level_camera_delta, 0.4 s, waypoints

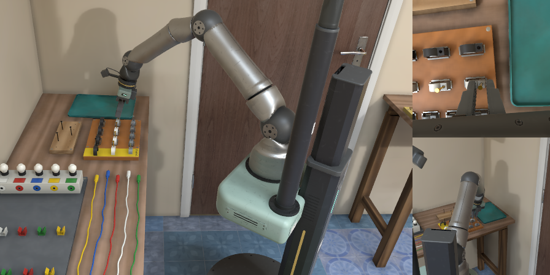R -278 806 1413, -25 96 -7, -10 5 99, 15. Base. Camera 866, 4 53 85, 100 -8 0

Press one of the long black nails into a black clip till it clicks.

R495483496500500500508 B500500500
